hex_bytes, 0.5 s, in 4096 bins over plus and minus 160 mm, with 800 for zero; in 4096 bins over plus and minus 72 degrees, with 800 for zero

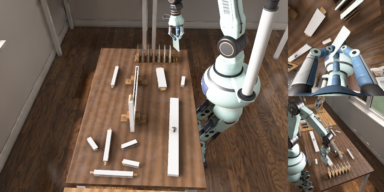R 204 857 1316, 11 98 -16, 94 -5 33, 0, tips 0 -10 147, 5 5 145, -5 4 146. Base. Camera 1097, 0 72 69, 100 0 0

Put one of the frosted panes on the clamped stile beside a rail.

4233D67187AF73646AD50800800800800800800800800800800800800
